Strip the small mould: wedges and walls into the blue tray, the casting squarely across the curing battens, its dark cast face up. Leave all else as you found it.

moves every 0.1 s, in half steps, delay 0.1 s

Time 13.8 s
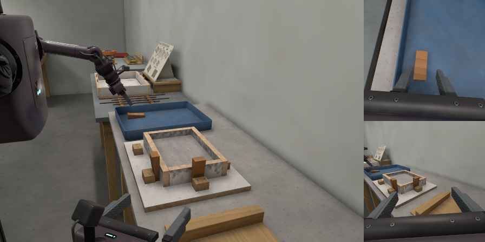C522 R490577344543507590590489458110e428503284 L437603570549585519535500406048e337529524

L533480396498500503500e505498503
L531490392497502505500e515498510
L532488393497502505500e527496517
L532492393
L531492394499500504500
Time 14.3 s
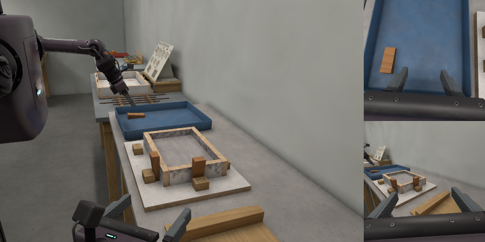C522 R490578343543507590590489458110e428502284 L445597542546587517535500406066e339529526

L530492393498500506500
L532490393497502505500
L531492394497502505500
L531492394
L531494394499500504500e626470519
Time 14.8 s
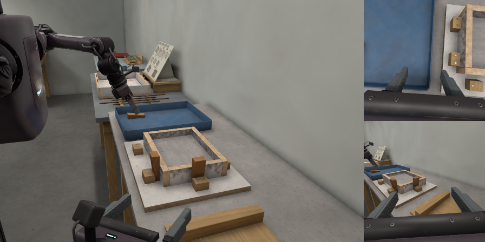C522 R491577343543507590590489458110e428502284 L453595513542589516534500406066e358524533

L531494394498500506500e639464508
L531494394497500505500e646462491
L531496392497500505500e645456476
L531496392e647438453
L530496393498500503500e638424431
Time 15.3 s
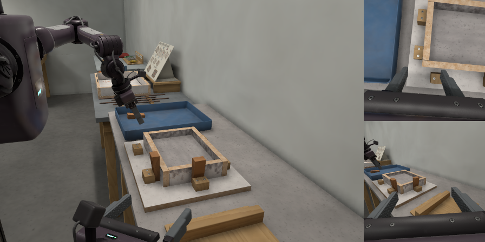C522 R491578343543507590590489458110e428502284 L462593483538591514534500406066e395514533

L530496393497502505500e622426415
L531498394498502506500e610438404
L530498396e597462402
L528498395498500503500e583482404
L528498395497500505500e568476398
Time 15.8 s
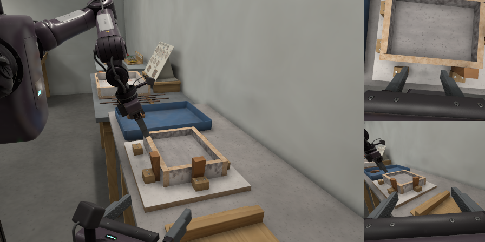C522 R491578343543507590590489458110e428502284 L471593454534593513533501406066e428497509

L528498399497502505500e554480401
L524498419e540494423
L515498442
L505498472497500500500
hold
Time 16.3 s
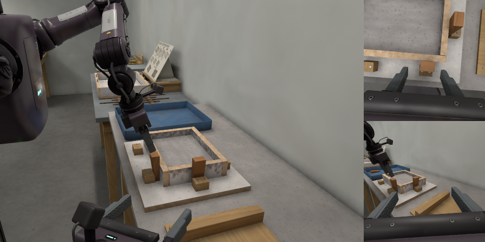C522 R491578343543507590590489458110e428502284 L478593429531594512533501406066e441494486

hold
hold
hold
hold
hold
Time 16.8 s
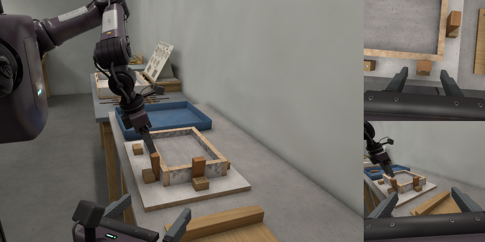C522 R491578343543507590590489458110e428502284 L478593429531595511533500406066e441494485

hold
hold
L505514506
L513532509
L513544509
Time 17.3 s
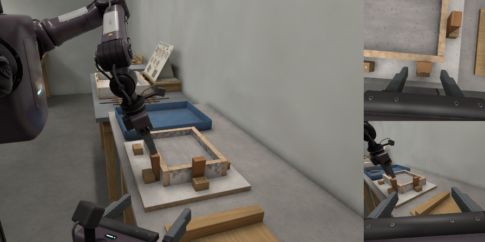C522 R490577343543507590590489458110e428502284 L479595429531594511533500406066e441495485

L511546508
L504542505500500500500
L499532504
L497516500
L497504500
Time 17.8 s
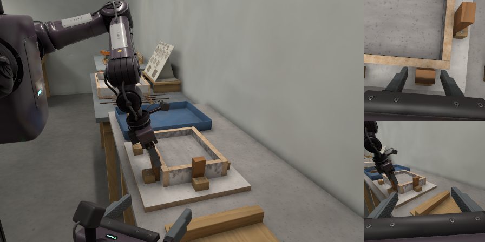C522 R491578343543507590590489458110e428502284 L481606431531595511533500406066e444502485

hold
L499498502500500500460
L499498502500500500460
L496500502500500500460
hold
L497498500500500500460
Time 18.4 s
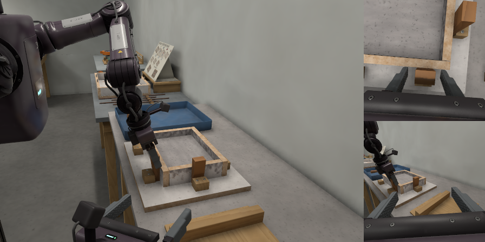C522 R491578343543507590590489458110e428502284 L481606431531595511533500406062e445503484

L497498500500500500460
L497498505500500500464
hold
L498496503
L498488503
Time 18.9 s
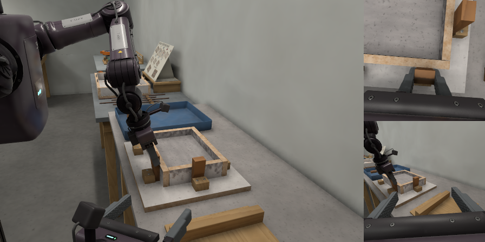C522 R491578343543507590590489458110e428502284 L481606430531595511533500406035e445503485

L498476503
L496454502
L498438503e484462501
L500420514501500498500
L502414531e461444524
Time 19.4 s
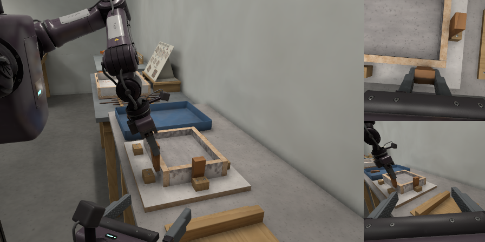C522 R490578343543507590590489458110e428502284 L481595431530595511533500406035e442497486

L511442567502500494500e455458542
L513478598503500492500
L515498614502498494500
L515500614502498494500
L514498611502500494500
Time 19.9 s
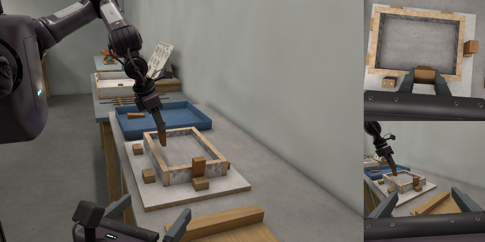C522 R491578343543507590590489458110e428502284 L485586453534593512534500406035e430490501

L514498608505500493500e444508558
L513498610505500493500e444508551
L514498611502498494500e442514550
L516500612502498494500e442526550
L516502612503500492500e445544549
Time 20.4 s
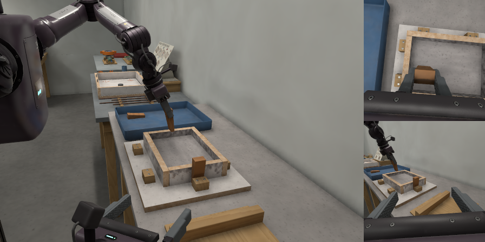C522 R490578343543507590590489458110e428502284 L491586483540591515534500406035e414493518

L513504613503500492500e450548543
L513504613502498494500e454540533
L513506610502500494500e457542529
L514508608503500492500e465538522
L515510609503498492500
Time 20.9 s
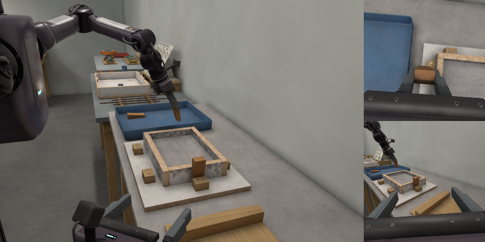C522 R491578343543507590590489458110e428502284 L496587514545588516534500406035e400504529

L514512611503498495500
L514516608502500494500e489528509
L514516608503500492500e491532509
L514518608503500492500e502524504
L512518604503500492500
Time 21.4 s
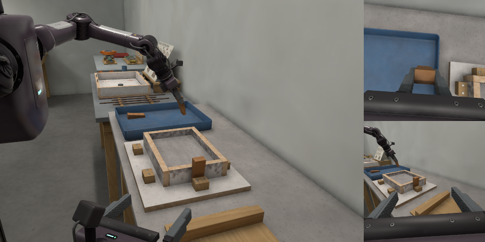C522 R491577343543507590590489458110e428502284 L501592544549585519535500406035e394512533

L510514583
L508508557502498497500
L505502528
L500498507501500498500
L497498498
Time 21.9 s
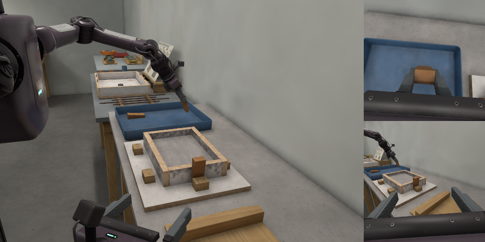C522 R491578344543507590590489458110e428502284 L504595561552583520536500407035e397515532

hold
hold
hold
L497520498500500500508
L493542495
L489560495
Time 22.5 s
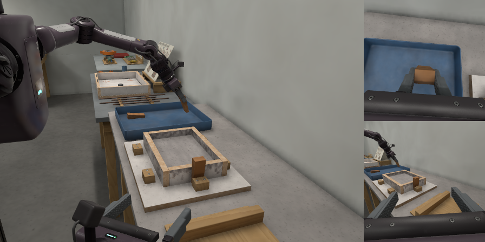C522 R490577343543507590590489458110e428502284 L504597560552583520535500406035e397516532

L486564492498500499500
L472554487
L458536483
L450524481
L445532480
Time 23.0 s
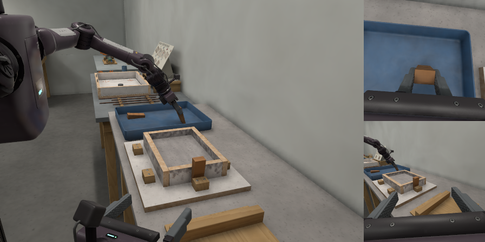C522 R491577343543507590590489458110e428502284 L499611558553582520535500406036e394521534

L453540483
L465542487
L474542491
L485538494499500502512
L492522497
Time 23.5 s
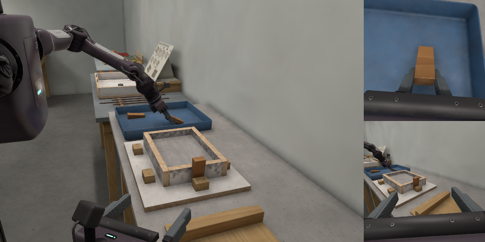C522 R490578343543507590590489458110e428502284 L488621554553583520535500406036e386524535

hold
hold
hold
hold
hold
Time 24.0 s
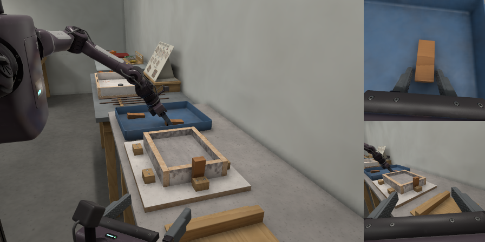C522 R490577343543507590590489458110e428502284 L487624554552583519535500406048e387525535

hold
L498474499
L498446499
L500420497
L500406490500504500518
L508410461502514501500
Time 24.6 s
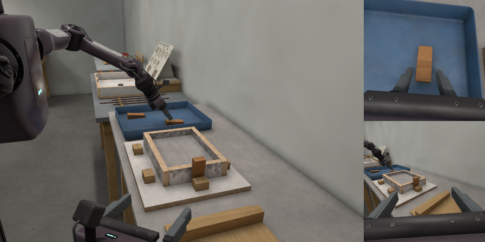C522 R490577343543507590590489458110e428502284 L487613553552583519535500406048e383522535

L517430431502524504500
L524458411503530507500
L525480400503536507500
L524488397502538504500
L523488396501536506500e541486495
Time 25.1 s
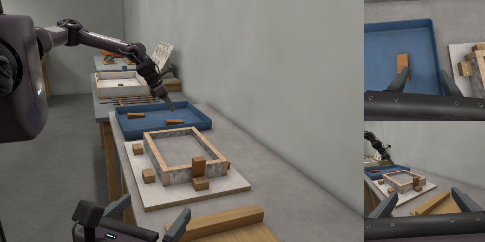C522 R491578343543507590590489458110e428502284 L492598535553585509513503401066e383518535

L523488396501536506500e547480492
L524490397502538504500e555480488
L523490399502538504500
L522490397501536506500
L522492397501536506500
